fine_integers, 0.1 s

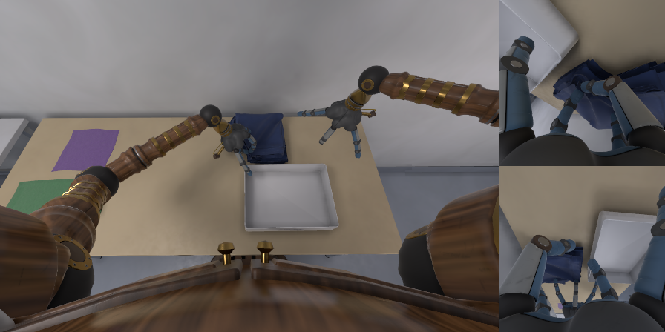R 599 -344 1010, -1 18 -98, -75 65 12, 42, tips 0 -30 179, 146 0 157, 0 31 179, -145 0 159. L 610 -18 891, -1 -50 -87, 0 87 -50, 0, tips 0 11 174, 116 0 177, 0 -9 173, -116 0 176. Base. Camera 102 -4 1705, 47 -1 -89, -3 -100 0
59916,-34447,100981,-12587,27943,2547,4165,0,-3046,17871,14555,-3,15740,2,3080,17880,-14489,2,15866,60956,-1762,89150,-93,-30279,8079,15,0,1114,17430,11596,14,17709,-41,-861,17284,-11631,-22,17647,0,0,0

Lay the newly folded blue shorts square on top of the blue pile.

59911,-34451,100982,-12586,27942,2544,4149,0,-3053,17870,14562,-3,15731,-40,3088,17905,-14630,3,15731,60763,-1848,88770,-96,-30279,8079,0,0,-886,16031,11696,14,17609,-41,1839,15084,-11810,-22,17558,-1,-7,-4
